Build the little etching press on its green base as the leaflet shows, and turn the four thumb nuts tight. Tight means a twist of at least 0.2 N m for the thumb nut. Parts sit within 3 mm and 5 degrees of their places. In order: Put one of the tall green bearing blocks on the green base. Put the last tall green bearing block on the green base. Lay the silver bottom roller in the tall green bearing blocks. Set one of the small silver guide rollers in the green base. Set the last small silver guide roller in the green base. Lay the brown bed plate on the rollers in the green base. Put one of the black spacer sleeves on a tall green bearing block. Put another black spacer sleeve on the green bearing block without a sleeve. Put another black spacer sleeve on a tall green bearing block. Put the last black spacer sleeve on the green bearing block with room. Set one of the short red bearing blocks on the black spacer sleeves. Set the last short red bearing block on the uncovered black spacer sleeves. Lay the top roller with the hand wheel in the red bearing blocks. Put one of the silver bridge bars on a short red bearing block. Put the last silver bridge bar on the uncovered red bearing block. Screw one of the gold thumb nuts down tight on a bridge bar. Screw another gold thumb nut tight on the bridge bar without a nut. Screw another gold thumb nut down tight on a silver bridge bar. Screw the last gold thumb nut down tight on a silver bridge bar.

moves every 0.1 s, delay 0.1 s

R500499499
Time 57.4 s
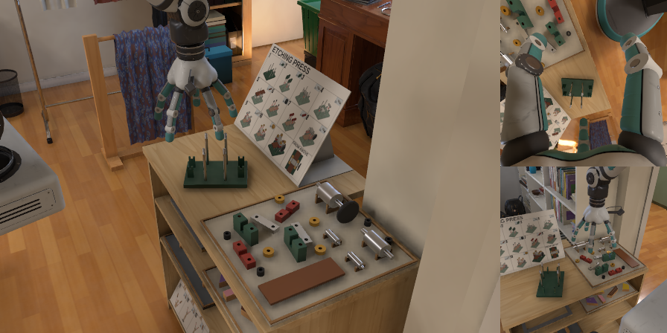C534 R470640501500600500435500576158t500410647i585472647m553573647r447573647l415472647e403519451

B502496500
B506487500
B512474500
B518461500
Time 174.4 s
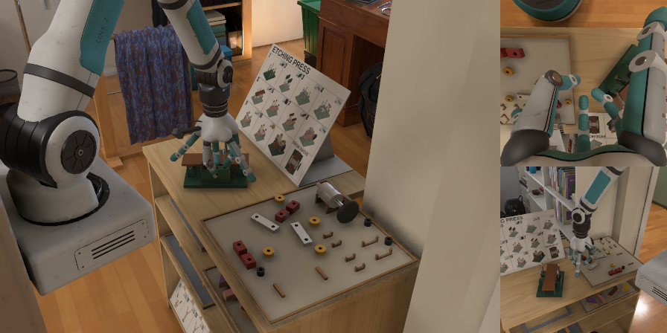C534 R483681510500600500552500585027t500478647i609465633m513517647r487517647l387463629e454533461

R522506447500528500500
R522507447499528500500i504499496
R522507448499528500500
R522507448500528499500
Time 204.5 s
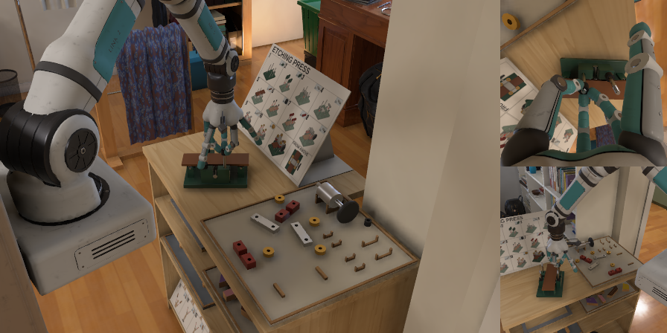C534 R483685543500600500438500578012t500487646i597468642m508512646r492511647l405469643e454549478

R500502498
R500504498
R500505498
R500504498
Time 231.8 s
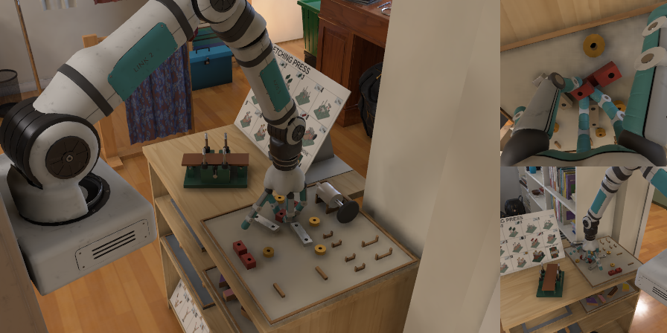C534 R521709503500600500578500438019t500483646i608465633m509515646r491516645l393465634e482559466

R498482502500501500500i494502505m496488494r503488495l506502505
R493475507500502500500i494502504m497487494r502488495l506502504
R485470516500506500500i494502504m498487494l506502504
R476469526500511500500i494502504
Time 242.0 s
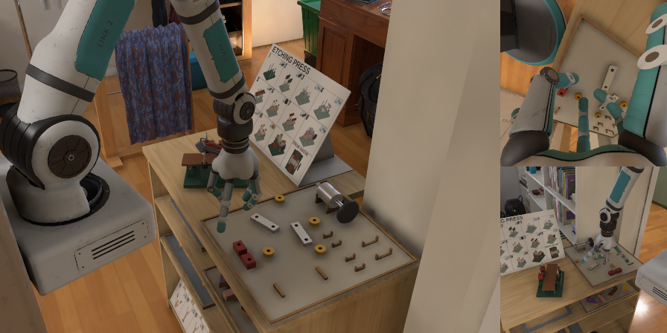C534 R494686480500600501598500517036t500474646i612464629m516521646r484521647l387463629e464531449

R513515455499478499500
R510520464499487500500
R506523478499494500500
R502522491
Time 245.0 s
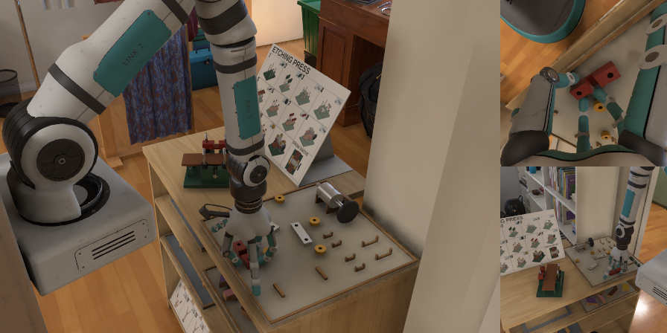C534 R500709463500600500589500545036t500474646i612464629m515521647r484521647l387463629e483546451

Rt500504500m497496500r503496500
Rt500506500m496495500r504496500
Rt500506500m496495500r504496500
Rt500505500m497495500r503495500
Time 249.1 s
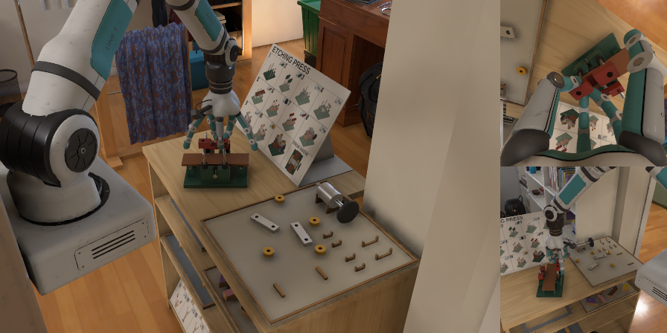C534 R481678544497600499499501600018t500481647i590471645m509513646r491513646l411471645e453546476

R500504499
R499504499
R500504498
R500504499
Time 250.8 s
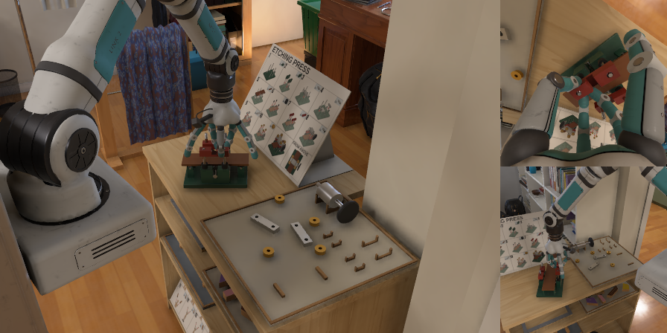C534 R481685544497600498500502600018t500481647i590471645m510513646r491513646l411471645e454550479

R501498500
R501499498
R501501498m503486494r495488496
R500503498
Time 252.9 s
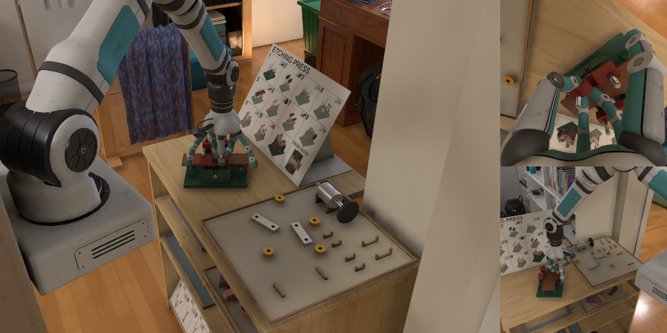C534 R481692544497600497500503600019t500481647i590471645m510513646r490514646l411471645e455554482

Rm501500500r499500500
Rt500500499m501500499r498501499
Rt500499499i502500499m502501499l498500499
Rt500495499i503499499m505505499r496504499l497499499
R500499499t500491500i513496493m508509500r493508500l487496493
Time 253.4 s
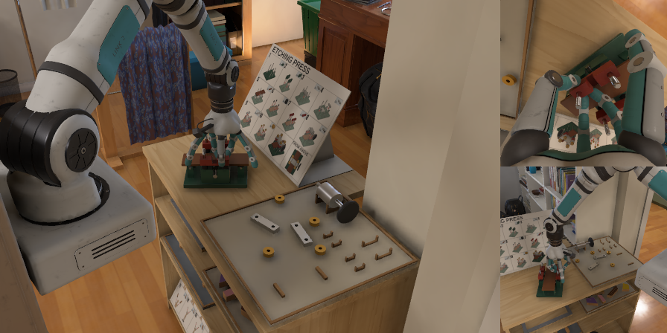C534 R481692544497600497500503600025t500477646i591471644m511516646r489516646l409471645e455554482

Rt500490500i516495490m508510501r492510501l486495491
Rt500490500i515495490m507510501r492510501l485495489
Rt500490500i511496491m506509501r493510501l488496490
Rt500489500i508497494m506509500r493510500l491497493
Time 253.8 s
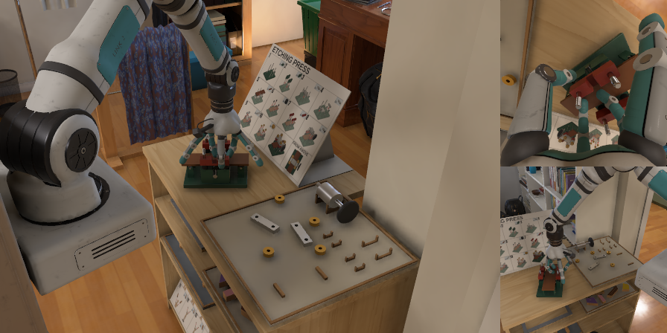C534 R481692544497600497500503600052t500465646i607465634m520527647r480527646l393465634e455554482

Rt500493500
Rl497499498
Ri501500499
hold
Rl499500499
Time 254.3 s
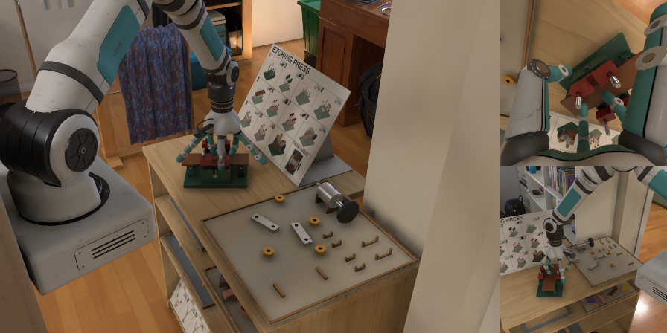C534 R481692544497600497500503600068t500458646i612464629m524533646r475534646l389464631e455554482

hold
R500495499
R500488499
R501481498
R504475497
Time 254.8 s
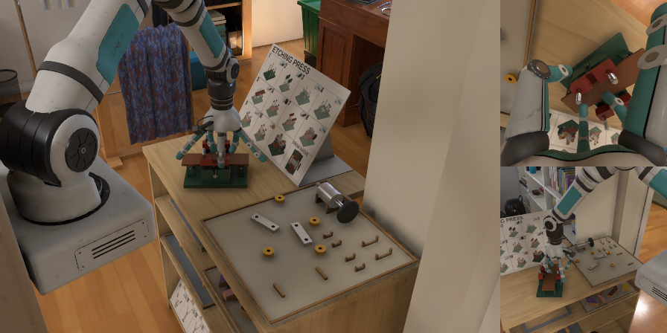C534 R481689544497600498500502600068t500458646i613464629m524533646r475534646l389464631e455553481

R513475493500503499500
R527481488500508498500
R540489483502513497500
R549495480503517495500
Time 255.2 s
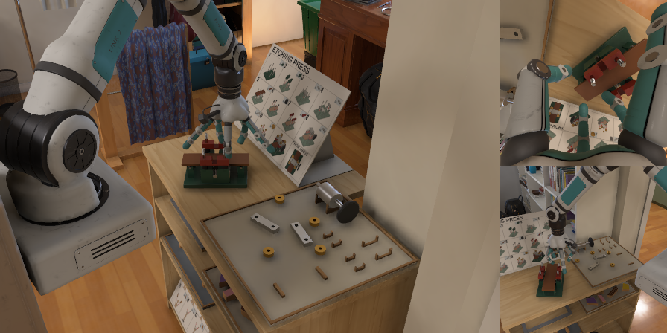C534 R492681540499600499511501599068t500458646i613464629m524534647r475534646l389464631e458547475

R552499478504520494500
R553501478504522494500
R553502478505522495500
R553502478505521495500
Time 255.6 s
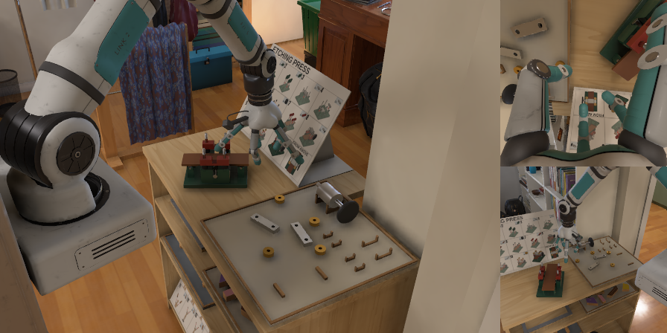C534 R514681531507600504540494591068t500458646i613464629m524534646r475534646l389464631e467547469

R553501478506521495500
R553501478506522495500
R552503478506521495500
R551506478507520496500
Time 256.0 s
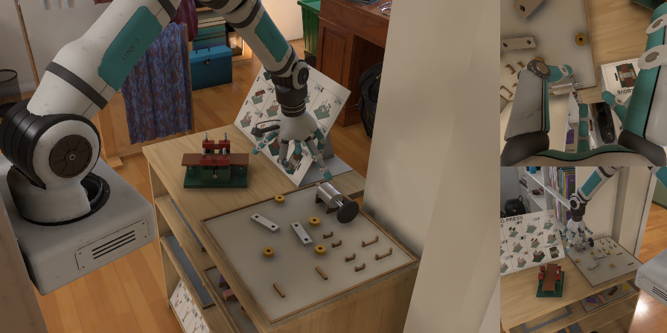C534 R535682523515599508563484576068t500458646i613464629m524534646r475534646l389464631e473549465

R546509481506517496500
R537515484504511497500
R523518490502505498500
R510520495
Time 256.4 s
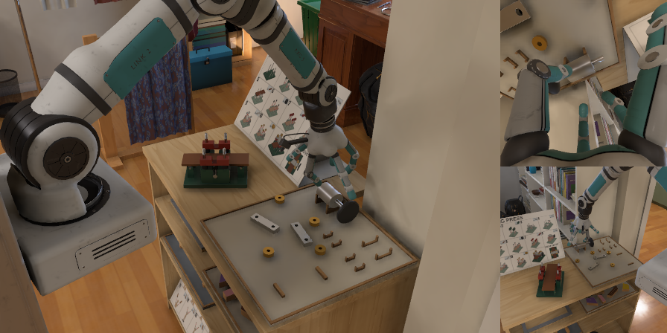C534 R553687516521597511577477559068t500458646i613464629m524534646r475534646l389464631e482554462

R502516498
R500508499
hold
hold
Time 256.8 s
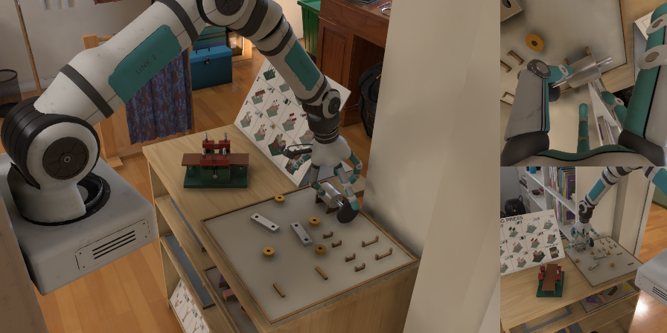C534 R554693516522597512577476559068t500458646i613464629m524534646r475534646l389464631e485559463

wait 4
R499503499
R499508499500501500500
R499515499
R499519499
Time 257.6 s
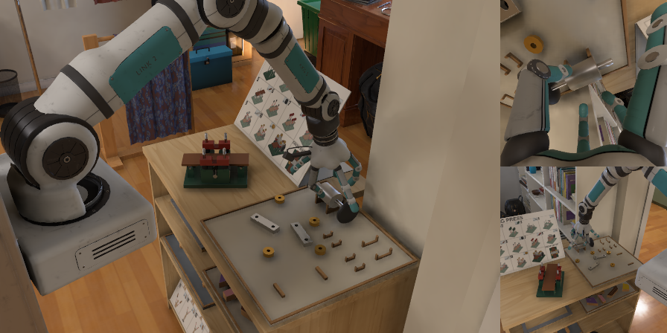C534 R554696516522597511577476559068t500458646i613464629m524534646r475534646l389464631e486560463

R500517499
R500513499
R499507499
hold
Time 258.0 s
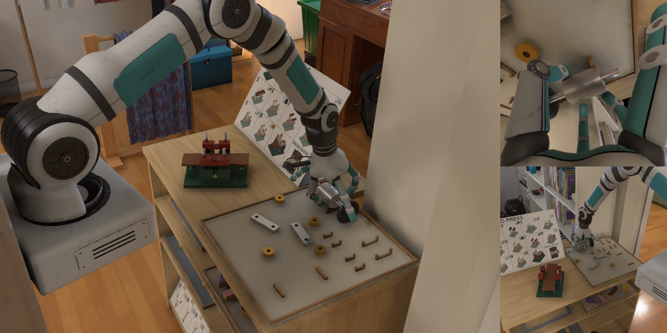C534 R554703516522597511578476558068t500458646i613464629m524534646r475534646l389464631e488565465

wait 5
Rt500503500m498497500r502498500
R500499499t500505500m497496500r503497500
Rr503497500
Rt500505500m497496500r502497500
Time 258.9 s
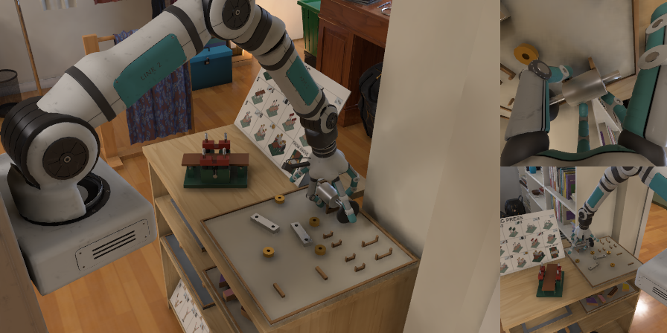C534 R554703516522597511577476558062t500462646i613464629m523531647r477532646l389464631e488566465

Rt500505500m497496500r502496500
Rm497496500r502496500
Rt500505500m497496500r502497500
Rt500499500m500499500r503497500
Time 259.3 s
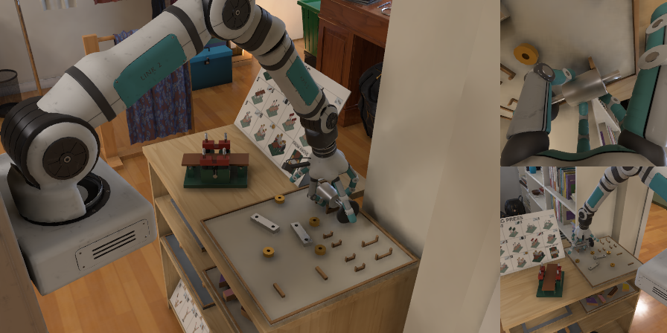C534 R554703516522597511578476558053t500466647i613464629m520528647r479529646l389464631e488566465

Rt500499500r503497501
Rm501500500r503497501
Rr503496500
Rr503495500
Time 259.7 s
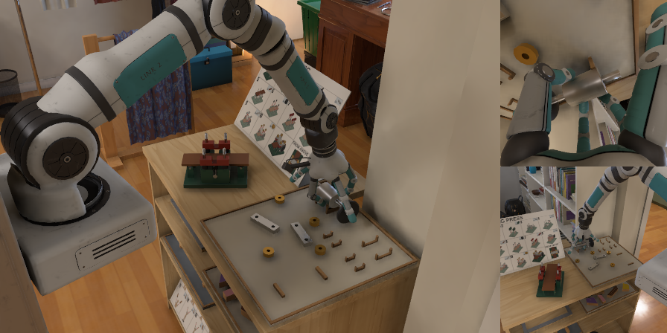C534 R554703516522597511578476558051t500465647i613464629m520527647r482525647l389464631e488566465

Rr503495500
Rr503495500
Rr504495500
Rt500510497i498500502m495493497r505493496l500500499
Rt500519492i495501505m490486493r509487491l502501502
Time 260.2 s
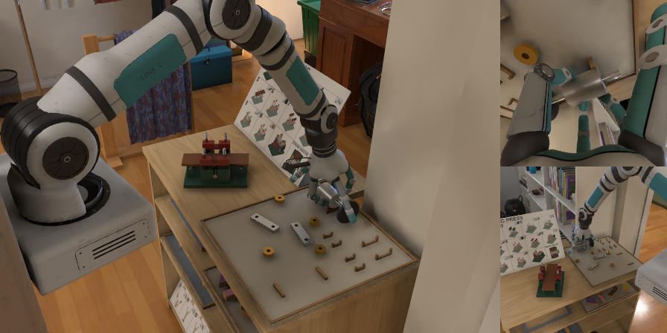C534 R554703516522597511578476558047t500465647i613464629m520527647r485521648l389464631e488566465

Rt500526487i494502505m486481489r513481486l505502504
Rt500524488i494502505m490483491l506502505
Rt500524488i494502505m493483493r512480488l506502505
Ri494502505m496484494r511480488l506502505
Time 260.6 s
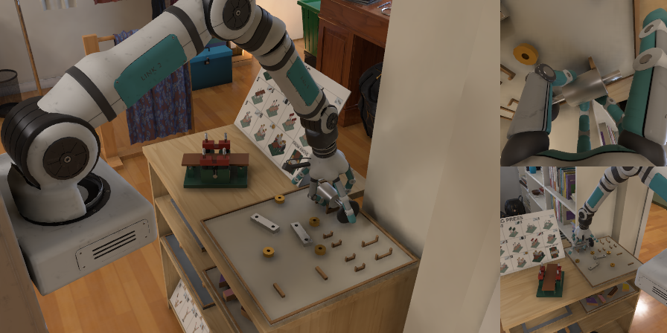C534 R554703516522597511578476558040t500468646i607465634m513524644r487520646l394466635e488566465

Ri494502505m497484494r510480488l506501504
Ri494502504m497483493r510479488l503501502
Ri505499496l495498496
Ri505499496l495498496
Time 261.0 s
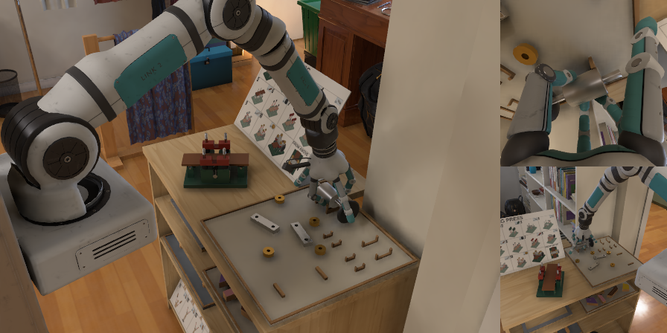C534 R554703516522597511578476558040t500468646i599468640m513524645r487520646l400468640e488566465

Ri505498496l495498496
Ri504498496l496499496
Ri504498496l496499496
Ri504499496l496499496
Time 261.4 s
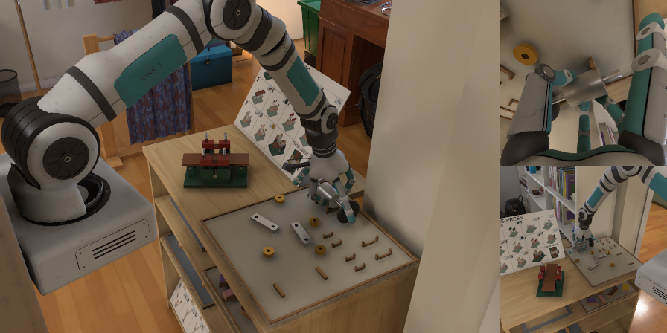C534 R554703516522597511578476558040t500468646i606466635m513524645r487520646l394466635e488566465

Ri505499495l495498495
hold
hold
hold
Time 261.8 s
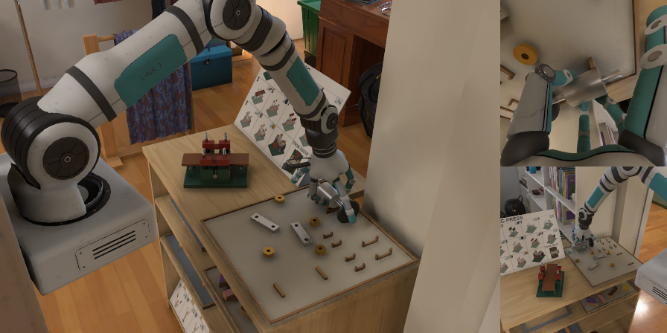C534 R554703516522597511578476558040t500468646i611464630m513524645r487520646l389464630e488566465

R499493499
R499487499500500500500
R496479501
R491474503500501501500
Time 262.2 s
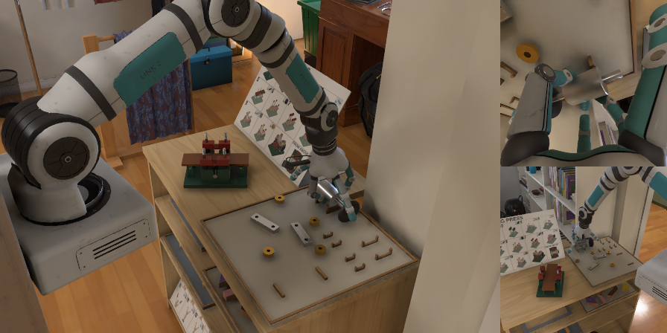C534 R554701516521597511578476558039t500468646i611464630m514523645r489520646l389464629e487565465

R480471509500503502500
R469473513499505503500
R462477517498507503500
R459481519498509504500
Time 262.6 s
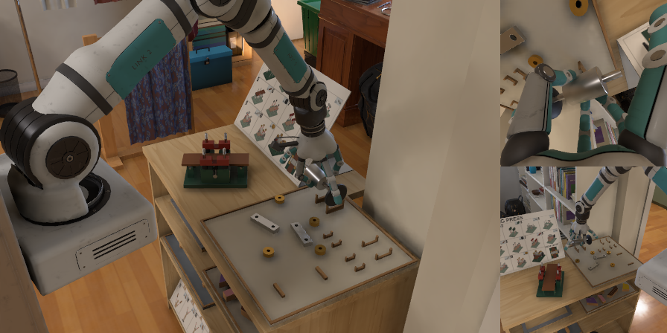C534 R544690520519598510582479554039t500467646i611464630m515523645r489520646l389464629e481556465

R457483520498510505500
R457482520498510505500
R456483519498510505500
R456483519497510504500
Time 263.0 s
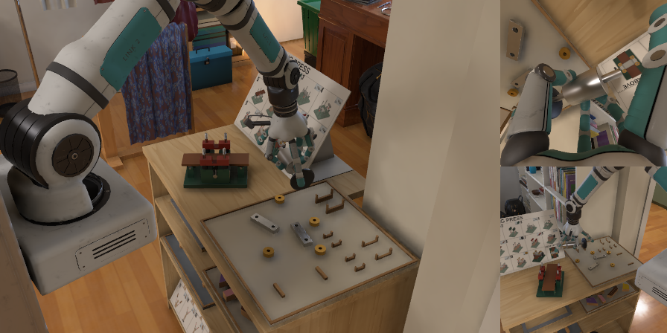C534 R523683530513599504591486540039t500467646i611464630m515523645r489520646l389464629e469550469

R457483519497510504500
R457483520498510504500
R457484519497510504500
R457483520497510504500
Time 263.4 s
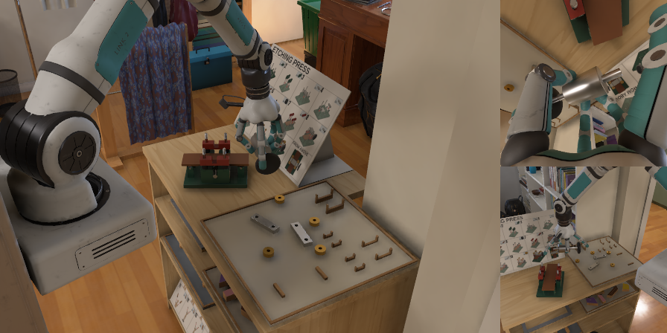C534 R504677539508600499596493526039t500468646i611464630m515522645r490520646l389464629e460547473

R457483520497510504500
R457484519497509504500
R459488517497508504500
R463493516498506503500
